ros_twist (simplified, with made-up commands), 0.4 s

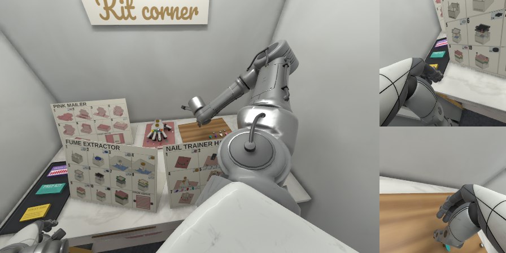R 436 -630 114, 1 0 -100, 12 -99 0, 23, tips 15 31 134, 25 70 135, 7 70 135, -11 44 71. L 468 134 133, 0 0 -100, -100 0 0, 104, tips 9 10 133, 25 -112 135, 6 -113 135, -11 -113 131. Base. Head -53 41. Camera 105 -70 659, 45 -60 -66, -80 -61 0

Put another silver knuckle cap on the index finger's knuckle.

right_twist: {linear: {x: -0.171, y: -0.131, z: -0.053}, angular: {x: 0.00, y: -0.01, z: -0.65}}
right_gripper: {position: 0.023}
right_thumb: {thumb_x: 0.000, thumb_y: 0.000, thumb_z: 0.000}
right_index: {index_x: 0.000, index_y: 0.000, index_z: 0.000}
right_middle: {middle_x: 0.000, middle_y: 0.000, middle_z: 0.000}
right_ring: {ring_x: 0.000, ring_y: 0.000, ring_z: 0.000}
left_twist: {linear: {x: 0.000, y: 0.000, z: 0.000}, angular: {x: 0.00, y: 0.00, z: 0.00}}
left_gripper: {position: 0.104}
left_thumb: {thumb_x: 0.000, thumb_y: 0.000, thumb_z: 0.000}
left_index: {index_x: 0.000, index_y: 0.000, index_z: 0.000}
left_middle: {middle_x: 0.000, middle_y: 0.000, middle_z: 0.000}
left_ring: {ring_x: 0.000, ring_y: 0.000, ring_z: 0.000}
cmd_vel: {linear: {x: 0.000, y: 0.000}, angular: {z: 0.000}}
head: {pan: 0.00, tilt: 0.00}
